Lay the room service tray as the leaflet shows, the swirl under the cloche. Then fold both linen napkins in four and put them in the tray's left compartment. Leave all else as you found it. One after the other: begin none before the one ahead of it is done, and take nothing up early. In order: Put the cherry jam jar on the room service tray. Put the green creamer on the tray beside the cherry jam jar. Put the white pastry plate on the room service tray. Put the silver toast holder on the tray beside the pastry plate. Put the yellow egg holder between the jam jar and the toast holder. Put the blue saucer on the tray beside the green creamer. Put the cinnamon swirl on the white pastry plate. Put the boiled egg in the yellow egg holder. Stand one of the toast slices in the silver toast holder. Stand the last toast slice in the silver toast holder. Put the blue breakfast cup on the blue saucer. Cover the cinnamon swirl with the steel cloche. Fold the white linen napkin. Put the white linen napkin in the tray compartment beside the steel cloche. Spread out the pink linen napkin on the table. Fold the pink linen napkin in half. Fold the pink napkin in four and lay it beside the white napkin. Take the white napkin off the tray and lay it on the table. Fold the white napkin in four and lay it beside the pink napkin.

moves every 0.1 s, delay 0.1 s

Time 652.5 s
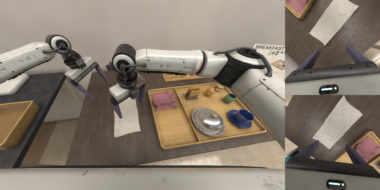C551 R486602310497600499573503569116e563538304 L438603342523597503452514413116e383541276 E500552

R501501503500508500500 L500501498500497500500
R503502506499515500500 L499502495499494499500
R504502507499519500500 L499502493498493499500
R503502507500519501500 L500502494498493500500
R502502507500519501500 L501503494498493500500
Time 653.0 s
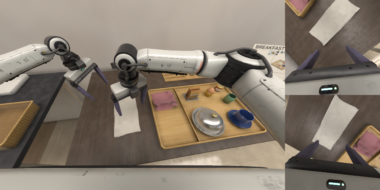C551 R487603312496600499586504550116e564538304 L438604340524597504460513409116e381541274 E500552

R502502506499519500500 L501503494498493500500
R502502506499519500500 L501503494498493499500
R501502506499518501500 L501503494499493499500
R500502506499518501500 L502502494499493500500
R500503505499518500500 L503503493498493500500
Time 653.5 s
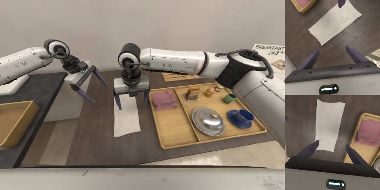C551 R488604316494600499598506516116e565539304 L439606337524597504473511404116e379542272 E500552

R500504506498518500500 L504504493498493500500
R500505506498518501500 L504504492499494500500
R499505506498518501500 L506504492499494499500
R499506506498518501500 L507505491498494499500
R499506506498518501500 L507506491498494500500
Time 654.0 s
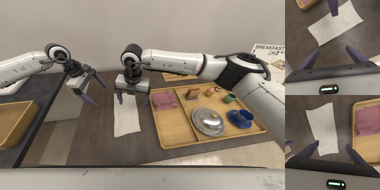C551 R488607319493600497598506481116e565542303 L441608333524597504485508401116e378543270 E500552

R500507507499518501500 L508506492499493500500
R499507507499518501500 L508506492499493500500
R499507506498518500500e498508499 L508506491498494499500
R499507506498518500500 L508507492498494499500
R499508505498518501500 L508507492499494500500
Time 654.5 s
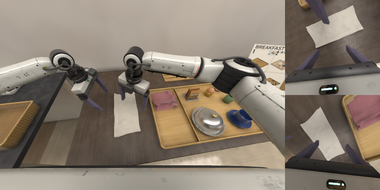C551 R487610322491600497585506448116e565545303 L446611328524597504497505400116e378544270 E500552

R499508505498518501500 L509507492499494500500e501500501
R499508505498518501500 L509507493498494500500e501498502
R499509505498518501500 L508507495498494500500e502500503
R499509504498518501500 L508508495499494499500e502505501
R499508504499517501500 L508508495499494499500e501505500
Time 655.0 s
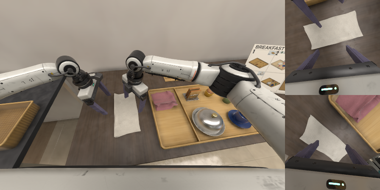C551 R487615325488599496562505422116e565549302 L450615324524597505509502400116e379545270 E500552

R499508503499516500500 L507507495499494500500
R499509502498512500500 L507508496
R499509502499508500500 L507509497499498500500
R499509502499507500500 L506509498
R498509501499507500500 L506509498500499501500
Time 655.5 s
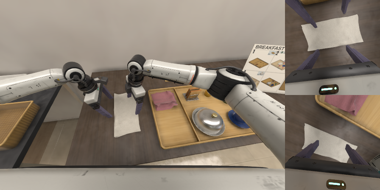C551 R486620327487599497542503409116e565551302 L454620322524597505517501401116e380547272 E500552

R498510501499508500500 L506510498500499501500
R498511501499508500500 L507510498500498500500
R498511501499507500500 L506511498
R497511501499507500500 L507511498500499500500
R497511501499507500500 L506511499500499501500
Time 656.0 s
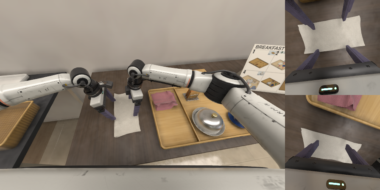C551 R485626327486599497528501404116e563555301 L458626321523597505519501402116e383550274 E500552

R498511500500507499500 L506510499
L504506500500499500500
R499502500500501500500
hold
R500500500
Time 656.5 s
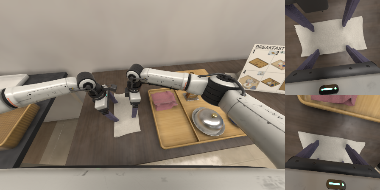C551 R484629327487599497521500402116e562556300 L460629321522597505521501402116e384551275 E500552

hold
R501501500500500499500 L500501500
R500503500500500498500 L499502500499500501500
R500504500501500497500 L499504500
R501504500501500497500 L500504500
R500504499501500497500 L500504500500500501500
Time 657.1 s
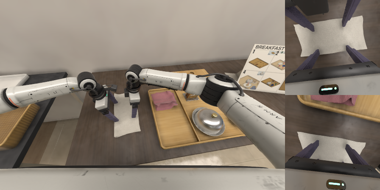C551 R484631327490599498521500402116e560556300 L460630321521598504521500402116e385552275 E500552

R500503499 L499503500
R500502500500500499500
hold
R500500500
hold
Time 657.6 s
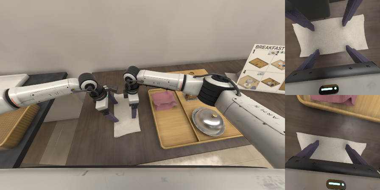C551 R484632327493600498521500402116e558556300 L459631321520598505521500402116e385552275 E500552

hold
R500502500 L501502500
R500503500 L501504500
R500503500 L501505500
R499502500 L501505500
R499503500 L501505500
R500503500
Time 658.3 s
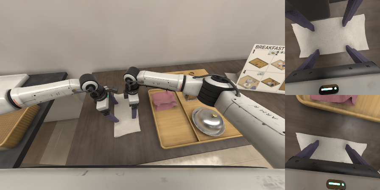C551 R484633327493600498521500402116e558557300 L460632321520598504521500402116e385553276 E500552

R500504500
hold
R500505500
L501506500
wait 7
R500505500500500500490 L501506500500500500490
R500505500500500500490 L501505500500500500490
R500505500500500500490 L500505500500500500490
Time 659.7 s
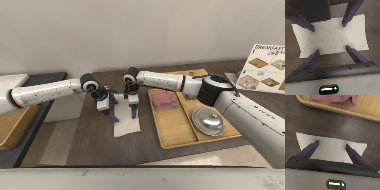C551 R484633327493600499521500402116e557557301 L460632321520598504521500402116e386553277 E500552

hold
L500506500
R500504500500500500490 L500506499500500500490
R500505500500500500490 L500506499500500500490
R500505500500500500490 L499506500500500500490
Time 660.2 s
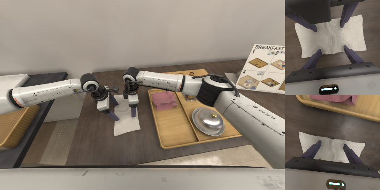C551 R484633327493600499521500402088e557557301 L460632321520598504521500402097e386553277 E500552

R500505500500500500490 L499506500500500500490
R501505500500500500490 L499506500500500500490
R501505500499500500490
R501505501499500500490 L499506500500500500490
R501506500500500500490 L499506499499500500490
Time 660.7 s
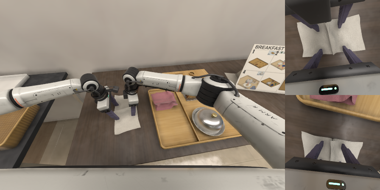C551 R484633327493600499521500402068e557557301 L460632322520598504521500402088e386553276 E500552

R501506500500500500490 L499506499500500500490
R501506500499500500490 L499506499500500500490
R501505500500500500490 L499506500499500500490
R501505500500500500490 L499507500499500500490
R501506500499500500490 L499507499500500500490
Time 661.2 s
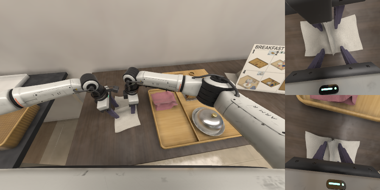C551 R484633327493600499521500402048e557557301 L460632322521598504521500402068e386553277 E500552

R501506500499500500490 L499506499500500500490
R501506500500500500490 L499506499499500501490
R501506500500500500490 L499507499499500501490
R501506500500500500490 L499507499500500500490
R501506500499501500490 L499506499500500500490
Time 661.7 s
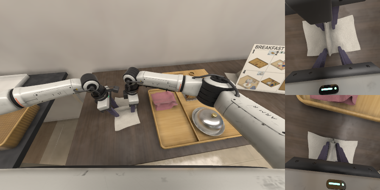C551 R484633327493600499521501402021e558557301 L460632322520598504521500402039e386553277 E500552

R501506500499501500490 L498507500499500500490
R501506500500500500490 L498506500499500500490
R501506500500500499494 L498506500500500500490
R501506500499500499494 L498507499500500500490
R501505500 L498507499500500501490
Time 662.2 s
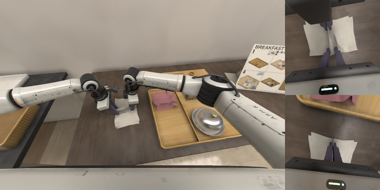C551 R484633327493600498521500402004e557557301 L461632322521598505520500402015e385553276 E500552

L498507500499500501490
R501506500500500500500 L497506499499500501493
L497506499500500501493
hold
R502507500 L496507500
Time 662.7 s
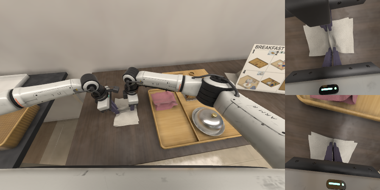C551 R483633327492600499521501402004e557557301 L461632322521598505520500402007e386553277 E500552

hold
L496507500499499501500
hold
hold
R502506500
hold
hold
R502507500
L496506499
hold
L496507500
R502506500
hold
hold
R502507500
hold
L496506500
hold
hold
R502506500 L496507500
hold
hold
R502507500
hold
L496506500
hold
hold
R502506500 L496507500
hold
hold
R502507500
L496506500
hold
hold
L496507500
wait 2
R502506500 L496506500
R502505500 L496505500
R502504500 L496504500
R502503500 L496503500
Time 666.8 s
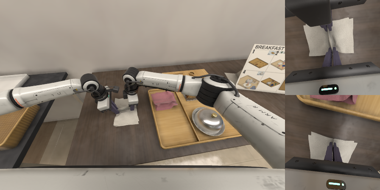C551 R483633327492600499521500402004e557557300 L461632321521598504521500402006e386553276 E500552

R502502500 L497502500
R502501501 L497501500
R503500501 L497500500
R502499500 L497499500
R502498500 L498498499500500500495
R502498501 L498498499
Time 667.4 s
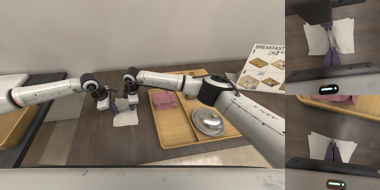C551 R484632327492600498521500402004e558556300 L460631321521598504521500402005e385553276 E500552

R502498501 L498498500
R502497501 L498497500
R502496501 L498497500
R502497501 L499497500
hold
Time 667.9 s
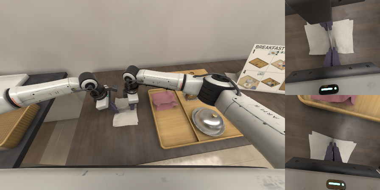C551 R484631327492600498521500402004e558556301 L460630321521598504521500402004e385552276 E500552

hold
hold
R501496501 L498496500
R501491501 L498492500
R502488501 L499489500
R502487501 L499487500
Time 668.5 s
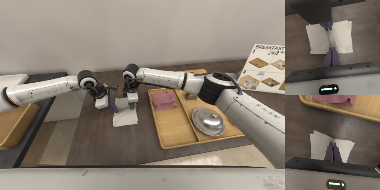C551 R484627327492600498521500402004e558554301 L460627321521598504521500402004e385551276 E500552

R502485501 L499485500
R501483501 L499484499
R501482501 L499483500
R502483501 L499483500
R502483501 L500483500
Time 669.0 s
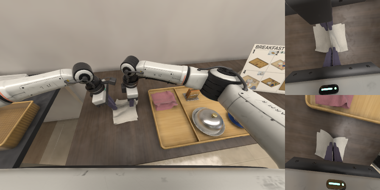C551 R484619327492600498521500402004e559550302 L460618321521598504521500402004e384548276 E500552

R502483501 L500483500
R501483501 L499483500
R501483501 L499484500
R502483500 L499484500
R502483500 L500483500
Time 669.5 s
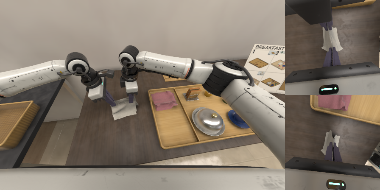C551 R484609327492600498521500402004e559545303 L460609321521598504521500402004e384544276 E500552

R502483501 L500483500
R501484501 L500484499
R501486500 L499486500
R502487500 L499487500
R502488501 L500489500
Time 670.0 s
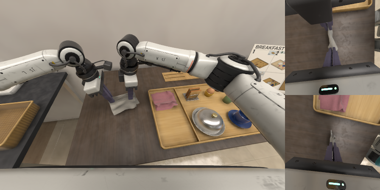C551 R484601327492600498521500402004e559541304 L460600321521598504521500402004e384541277 E500552

R501490501 L500490500
R501492501 L499492500
R501494501 L499494500
R502496500
hold
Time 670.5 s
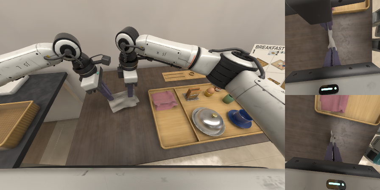C551 R484597327492600498521500402004e559539304 L461596321521598504521500402004e384539278 E500552

R501500501
L499500500
hold
hold
hold
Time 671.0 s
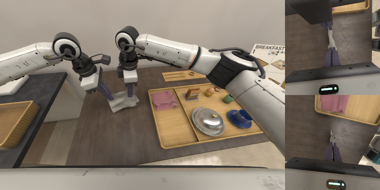C551 R484597327493600498521500402004e559539304 L461596321521598504521500402004e384539278 E500552

hold
hold
hold
hold
hold
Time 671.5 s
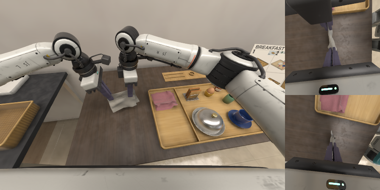C551 R484597327493600498521500402004e559539304 L461596321521598504521500402004e384539278 E500552

hold
R506498495498500499500 L504499495498500500500
R512496489495501499500 L509496489495501500500
R516494484494502499500 L514494484493501499500
R518493481492501498500 L516493481492501499500e509495509
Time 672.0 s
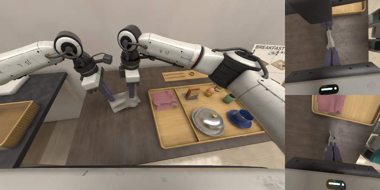C551 R488595323493600493520494402004e562539304 L464594317522598498520494402004e386539280 E500552

R520493479491501497500 L518493479491502499500
R522493477491502498500e518497499 L519493477491502499500
R523494476492502498500e521487499 L520494477492501499500
R524495477493501498500e523482498 L521495477493501499500
R524497478494501498500e525490496 L522498478494501499500
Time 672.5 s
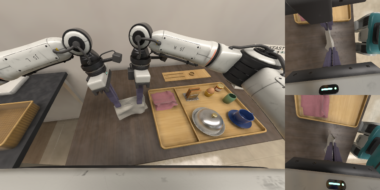C551 R499592310496598479517480404004e573535303 L475591305524596484517479404004e392538285 E500552

R524499479495501499500e525499495 L522500478496501499500
R525501478496500499500 L523501478496501500500
R525501478496500498500 L523501478496501500500
R525500479496501498500e524492493 L522501478496501500500
R524500478496501499500e525490492 L522501477496500499500
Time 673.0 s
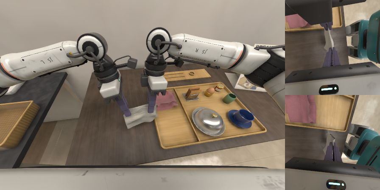C551 R511592299497596472515473405004e586534300 L488591294525594477515472405004e399539290 E500552

R524500478496500499500e524496491 L522501477496500499500
R525501478496500499500 L522501478497501500500
R525501479496500499500 L522501478497501500500
R525501479496500499500 L523501478496501500500
R525500478496501498500 L522501477496501500500
